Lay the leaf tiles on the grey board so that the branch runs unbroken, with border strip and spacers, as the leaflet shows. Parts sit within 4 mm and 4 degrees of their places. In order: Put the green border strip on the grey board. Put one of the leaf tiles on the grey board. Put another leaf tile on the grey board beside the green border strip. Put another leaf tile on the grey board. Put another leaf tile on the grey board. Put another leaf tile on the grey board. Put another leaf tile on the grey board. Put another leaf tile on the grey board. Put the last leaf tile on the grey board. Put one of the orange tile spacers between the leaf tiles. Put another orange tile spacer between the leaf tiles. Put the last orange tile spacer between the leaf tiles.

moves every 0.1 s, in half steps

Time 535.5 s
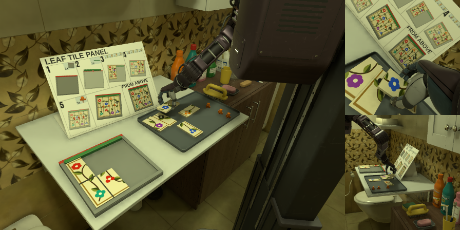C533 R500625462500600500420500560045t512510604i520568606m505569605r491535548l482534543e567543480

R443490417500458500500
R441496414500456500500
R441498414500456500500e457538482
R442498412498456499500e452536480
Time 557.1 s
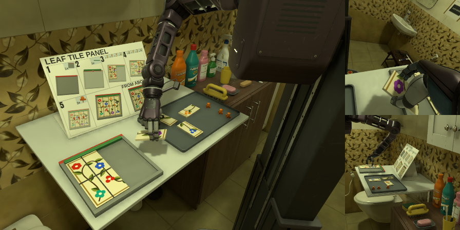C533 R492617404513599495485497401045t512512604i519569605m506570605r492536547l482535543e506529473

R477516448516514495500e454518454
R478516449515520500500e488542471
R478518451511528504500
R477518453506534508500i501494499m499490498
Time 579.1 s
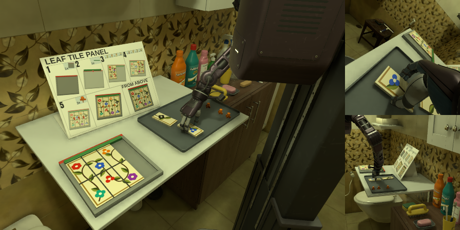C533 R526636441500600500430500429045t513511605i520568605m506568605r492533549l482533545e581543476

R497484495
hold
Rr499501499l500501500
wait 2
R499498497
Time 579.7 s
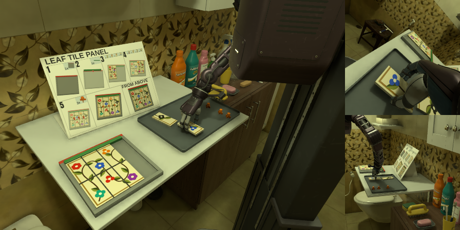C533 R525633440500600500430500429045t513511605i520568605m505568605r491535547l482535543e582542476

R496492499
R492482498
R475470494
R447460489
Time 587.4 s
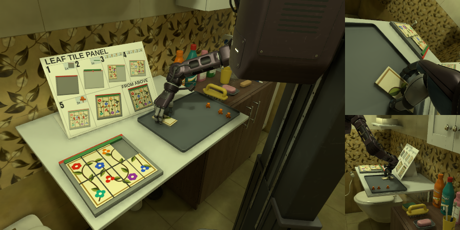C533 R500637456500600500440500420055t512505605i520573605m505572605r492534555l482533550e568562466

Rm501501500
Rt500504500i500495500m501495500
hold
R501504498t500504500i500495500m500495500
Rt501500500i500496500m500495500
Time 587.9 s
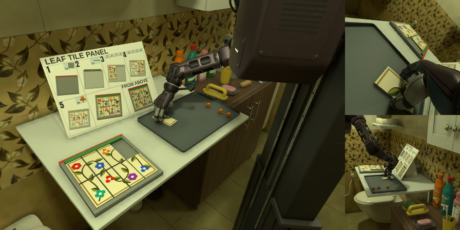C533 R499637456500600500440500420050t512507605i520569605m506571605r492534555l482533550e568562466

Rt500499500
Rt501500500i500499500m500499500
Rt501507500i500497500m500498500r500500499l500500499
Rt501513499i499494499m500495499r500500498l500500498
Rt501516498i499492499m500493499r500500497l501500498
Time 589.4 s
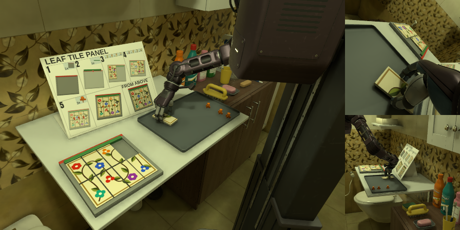C533 R500635456500600500440500420045t512509604i520567605m505567605r492534549l482533544e569561467

R499484497
hold
hold
hold
R497488495500498500500r499501499l500501499
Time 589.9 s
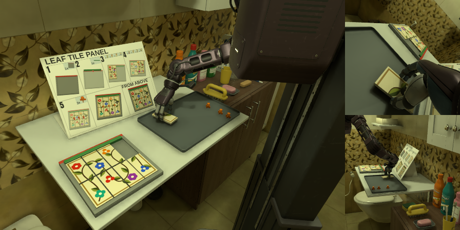C533 R500633456500600500440500420045t512509604i520567605m505567605r492534548l482534544e569560467

R496478492500492500500
R492470485500478500500
R485466476500462500500
R478470470500448500500
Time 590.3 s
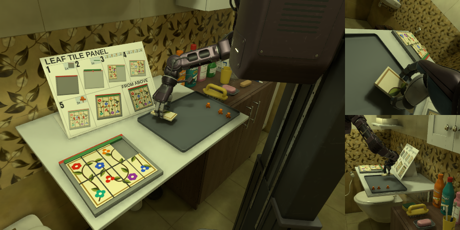C533 R498628454500600500453500411045t512509604i520567605m505567605r491535547l482535543e566558470

R476478463500438500500
R473484460500432500500e422498513
R474490458500432500500e414490514
R475496460501432498500e409488509
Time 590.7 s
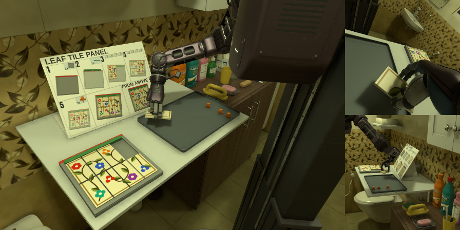C533 R493624446499600501499501400045t512509604i520567605m505567605r491535547l482535543e551557473

R475498460499430497500e406492499
R473498460498430499500e406492491
R474498458500432500500e406486487
R474498456500432500500e400474485
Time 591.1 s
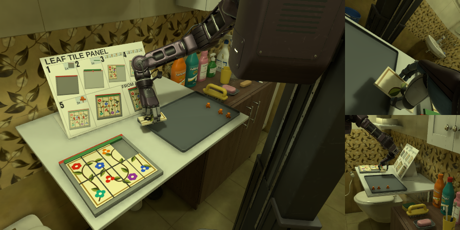C533 R487624437500600500549500413045t512509604i520567605m505567605r491535547l482535543e531555472

R476498457500430500500e395466479
R475498459500430500500e393458472
R475498459500430500500e397460461
R477498461501432498500e405464451
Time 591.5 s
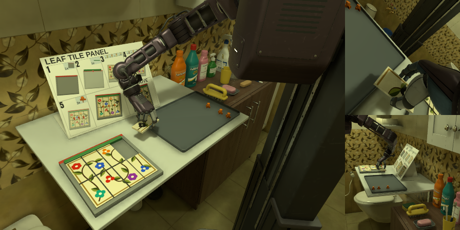C533 R482624429500600499585500448045t512509604i520567605m505567605r491535547l482535543e509547466

R477498461503432499500e412466440
R477498461502430501500e418466434
R477498459500430500500e426468428
R478500457500430500500e434472422
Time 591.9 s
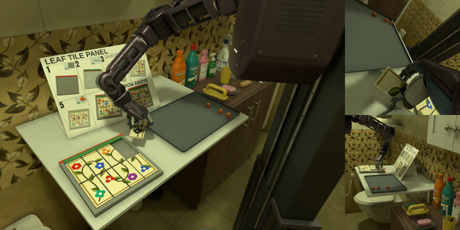C533 R476624421500600499600500496045t512509604i520567605m505567605r491535547l482535543e492540452

R477502459502432501500e441472416
R477504459502434501500e448474412
R477510461500434500500e459480411
R480516464500440500500e476496423
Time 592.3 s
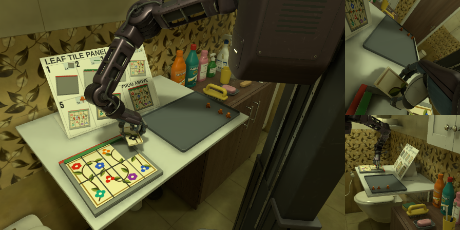C533 R471626413500600500590500544045t512509604i520567605m505567605r491535547l482535543e481535434

R484520470500452500500e490510440
R492522481500468500500
R497520489500482500500
R500512494501492503500
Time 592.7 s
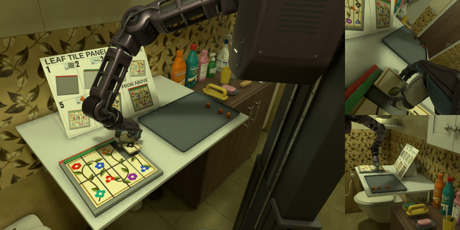C533 R468631409501600500575499566045t512509604i520567605m505567605r491535547l482535543e480538424

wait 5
R503498499
hold
R503498499
Rt502516498i498490498r500501500
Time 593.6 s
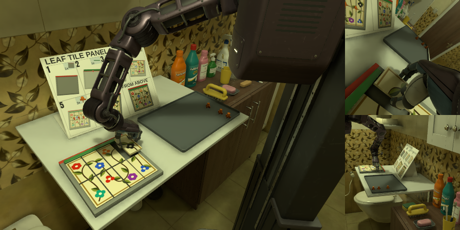C533 R469631408500600500574500567045t512509604i520567605m505567605r491535547l482535543e480538424

hold
R501498498501500498500
R501502496507500492500
R502506494512500487500e501516450
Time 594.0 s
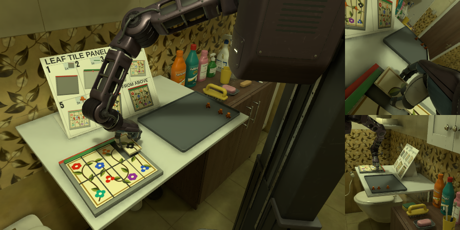C533 R469631409502600502574497567045t513509604i519567605m505567605r491536547l482535543e480539422

R500508494509500490500
R499508496
R500508500
R499506504t501512499i500492499m500495499
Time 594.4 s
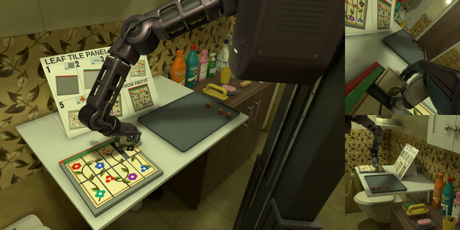C533 R468633408507600506574491567045t513509604i519567605m505567605r491536547l482535543e481542416

Rt500504500i500497500m500498500
R502500501t500499500i500501500m500501500
Rt501497500i500504500m500503500
R501498503499502502500t501497500i500504500m500504500
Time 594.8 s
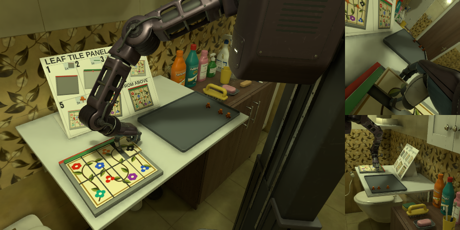C533 R468634409507600506574491567049t512507604i519568605m505568605r491536547l482535543e481542416

R499494508489512515500
R498490514479520525500m500502500
R496490507483516520500i500501500m500502500r500500501l500500502
R494494498t500501500i500501500r500498505l500499503e502496526
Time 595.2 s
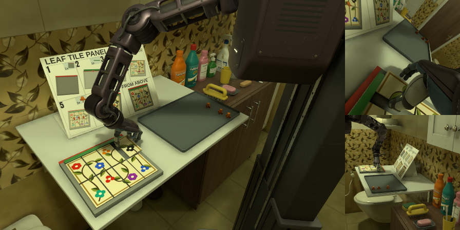C533 R467632411494600496581507559054t513505604i519571605m505572605r491536547l482535543e480536427

R489498488r500499504l500498505
R486500485
R485498487r500500502l500500502
R488500490l501500501
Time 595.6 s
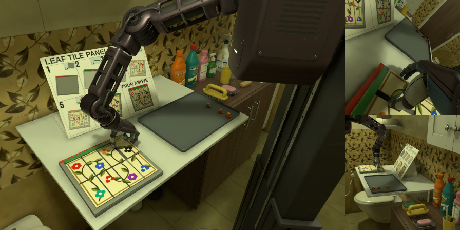C533 R464632409494600496581508558054t513506604i519572605m505573605r491534552l481533548e480538425

R492500493r500500502l501500501
R496500494r500500502
Rm500499500l500500501
hold
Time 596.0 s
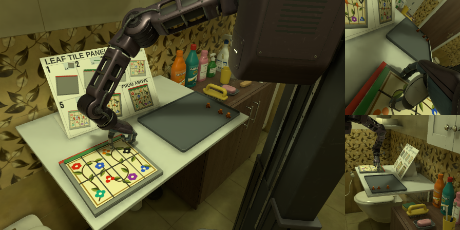C533 R463632408494600495581508558054t513506604i519572605m505573605r491534554l482533549e480539424

R501498498r500500501
R501498498
hold
Rl501500501
hold
R504496499
R506492502
R509484505500502500500
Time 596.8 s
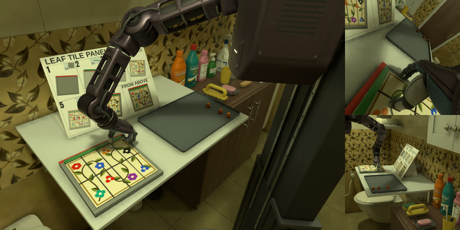C533 R463632408494600496581508558054t513506604i519572605m505572605r491534555l482533550e480538425

R514474509500508500500
R525468521500518500500
R540470534501528498500t500506500i501494500m500494500
R554478547501538498500t500512500i501488500m500488500
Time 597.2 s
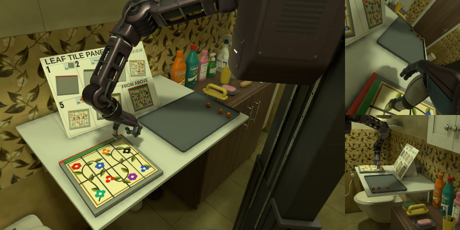C533 R468626413493600496587508548052t513507604i520571605m505571605r491534555l482533550e480532434

R565486554501546496500t500512500i500488500m500488500
R569492560502550494500t500511500m500490500
R569496560502552494500t500503500i500495500
R569500560500552494500t500503500e556500587
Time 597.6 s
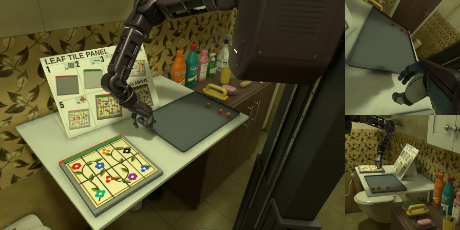C533 R482624425495600499599505515026t513520605i520559605m505558605r491534555l482533550e487529452

R569500560500552494500t500501500i500499500e568504589
R570500562500552494500t500507499i499497500m500496499r500500499l500500499e583508589
R570498562499550496500t500502500i500499500m500498500r500499500e585502582
R570498562499550497500t500507498i500496499m500496499r500500499l500500499e588494574
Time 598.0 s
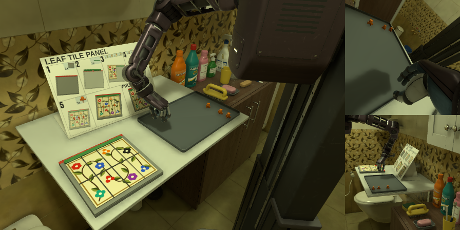C533 R496624439499600500597501477019t513523604i520556605m505555605r492534555l482533550e503530470

R571500560501552498500t499499500i500501500m500502500r500500501l500500501e594496566
R569500560501552498500l500500501e599492559
R568498562500550500500e594486549
R570498562500552500500e590478541
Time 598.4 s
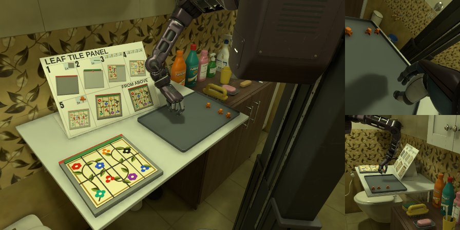C533 R511624452500600500582500443021t512523604i520557605m505556605r492534556l482533550e523527483

R569500560500550500500
R570500562500552500500
R570498562500552500500
R570498562500552500500
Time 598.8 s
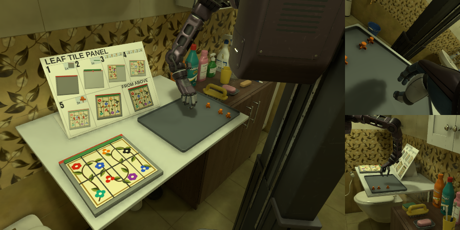C533 R526624466500600500555500416021t512523604i520557605m505557605r492534556l482533550e540522489

R568500562500550500500
R565502561500550500500
R563504558500548500500
R557510552500544500500
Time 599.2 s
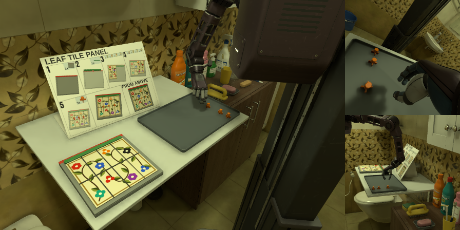C533 R540625479500600500521500402021t512523604i520557605m505557605r492534556l482533550e550519490

R549514543500538500500
R531518527500524500500
R517516514502514501500
R505510504
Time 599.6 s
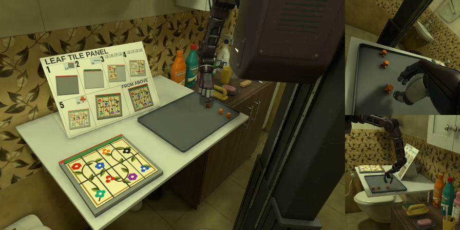C533 R547628486500600500501500400021t512523604i520557605m505557605r492534556l482533550e550522489

hold
hold
hold
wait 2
R497500497
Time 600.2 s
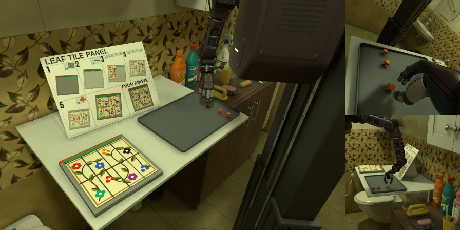C533 R548629486500600500501500400021t512523604i520557605m505557605r492534556l482533550e550522489

R495500496
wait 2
R499498497
R501498498
R505500497
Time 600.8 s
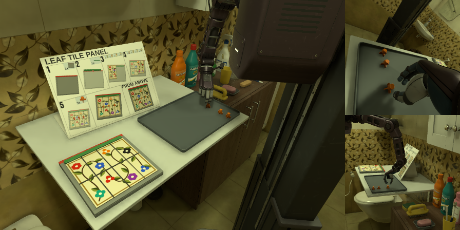C533 R547629486500600500501500400021t512523604i520557605m505557605r492534556l482533550e550522489

R509502497501500498500
R511506497
R509510497
R505514497
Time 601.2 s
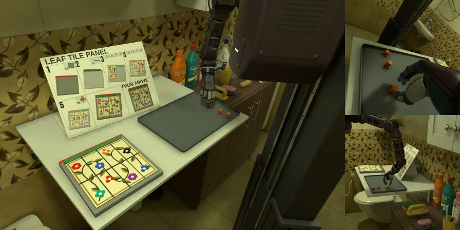C533 R550630486500600500501500400021t512523604i520557605m505557605r492534556l482533550e550524489

R501518498
R499516497
R497510497
R499504497
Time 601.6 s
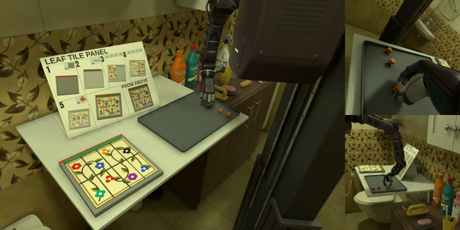C533 R550634486500600500501500400021t512523604i520557605m505557605r492534556l482533550e548527488

hold
hold
Rt500504500i500496500m500496500
hold
Rt500504500i500495500m500496500
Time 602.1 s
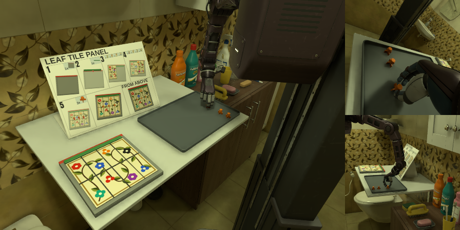C533 R550634486500600500501500400016t512525604i520554605m505554605r492534556l482533550e548527488

Rt500503500i500495500m500496500
Rt500503500i500495500m500496500
Rt500503500i500495500m500496500
Rt500504500i500495500m500496500
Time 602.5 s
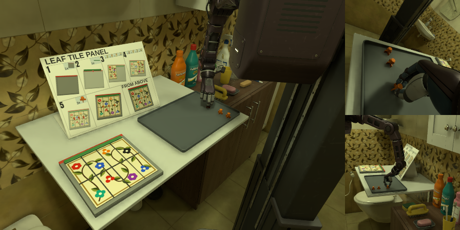C533 R550634486500600500501500400009t512528604i520549606m505550605r492534556l482533550e548527488

Rt500499500i500500499m500495500
Rt500502499i500498499m500499499
Rt501507498i499497499m500499499r500500498l500500498
Rt501507498m500501499
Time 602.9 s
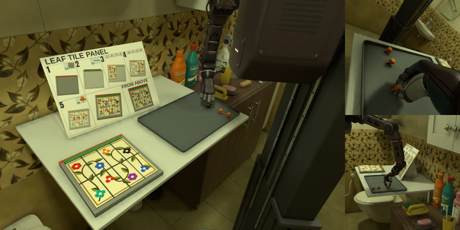C533 R550634486500600500501500400007t512528604i520548605m505548605r492534555l482533550e548527488

R499496497m500499500r500500497
R499490497t500504499i500497499l501500498
R501486498m500498499r500500498
R501482498
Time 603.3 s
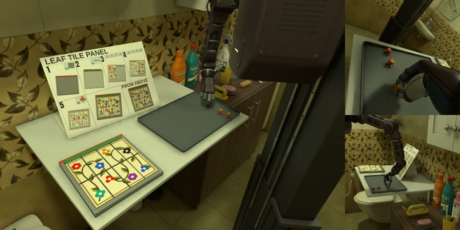C533 R550632486500600500501500400007t512529604i520548606m505549605r492534552l482533547e549526489

R499486497
hold
Rt501505499r500501499l500501499
hold
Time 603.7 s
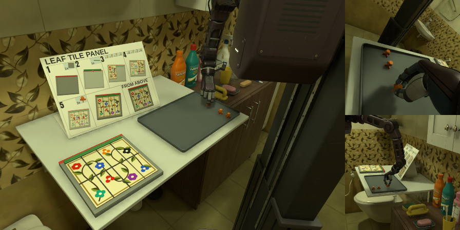C533 R550631486500600500501500400007t512528604i520547605m505549605r492534552l482533547e550524489

R499498497
R497488495500502500500i499497499r500500499
R493476489500504500500
R477466474500510500500l500500499
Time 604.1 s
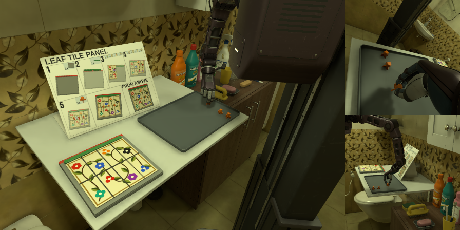C533 R549628485500600500499500400007t512528604i520547605m505549605r492535551l482534546e551522490

R460462456500518500500
R443470436500528500500t501506498
R431480421500534500500
R424490415500536500500
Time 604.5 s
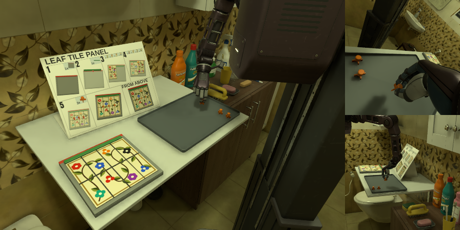C533 R538623473501600501481501402007t512529604i520548605m505549605r492535550l482534545e555515490

R422496414497536501500
R421498412497536501500
R421498412499536502500
R421498412499538502500
